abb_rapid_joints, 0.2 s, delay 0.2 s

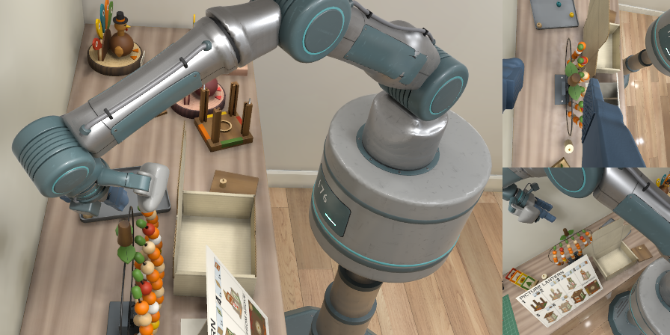R joints -15 51 61 -18 96 -41, 626 78 465, -35 -41 -84, -84 54 9, 70. Torso joints 426. Base. Camera 734 757 1218, -32 -64 -70, -93 35 10
MoveAbsJ [-14.7,50.6,61.1,-17.7,95.7,-41.4], vmax, fine, tool0;
g_MoveTo 69.9;
Set_torso [425.6];
Set_base [0.0,0.0,0.0];

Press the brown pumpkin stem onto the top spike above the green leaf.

Stop;
